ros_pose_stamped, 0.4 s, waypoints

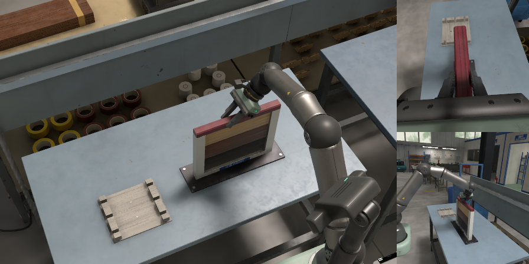R 596 131 1039, -2 66 -75, 100 4 0, 30. Base. Camera -431 686 2505, 55 -24 -80, -39 -92 1
pose: {position: {x: 0.5964, y: 0.1314, z: 1.0391}, orientation: {x: -0.649, y: -0.673, z: -0.247, w: 0.254}}
gripper: {position: 0.0296}
base: {forward: 0.0000, left: 0.0000, turn_left: 0.000}

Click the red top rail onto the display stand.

pose: {position: {x: 0.5964, y: 0.1314, z: 1.0401}, orientation: {x: -0.650, y: -0.674, z: -0.245, w: 0.250}}
gripper: {position: 0.0455}
base: {forward: 0.0000, left: -0.0002, turn_left: 0.000}
